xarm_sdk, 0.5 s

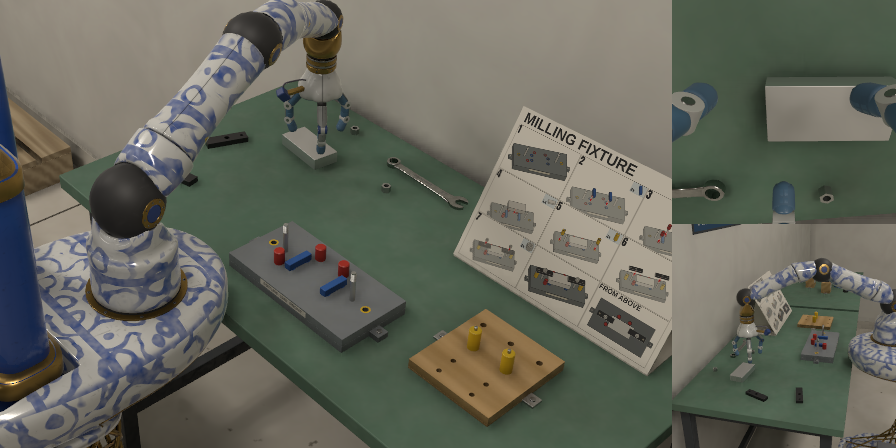R 638 216 77, -1 1 -100, 59 81 0, 96, tips 0 -56 147, 48 28 147, -48 28 147. Base. Camera -591 -1121 1196, 56 58 -60, 74 -67 4
arm.set_servo_cartesian([638.1, 216.2, 77.4, 179.8, -0.7, 143.7])
arm.set_gripper_position(572)
arm.move_thumb(0.0, -56.1, 146.8)
arm.move_index(48.3, 27.8, 146.5)
arm.move_middle(-48.2, 27.6, 147.0)
base.move(0.0, 0.0, 0.0)

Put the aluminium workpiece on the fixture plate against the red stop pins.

arm.set_servo_cartesian([638.0, 215.1, 77.8, 179.7, -0.7, 143.7])
arm.set_gripper_position(575)
arm.move_thumb(0.0, -55.5, 146.8)
arm.move_index(48.7, 27.9, 146.5)
arm.move_middle(-48.5, 27.6, 147.0)
base.move(5.0, 47.0, 0.0)
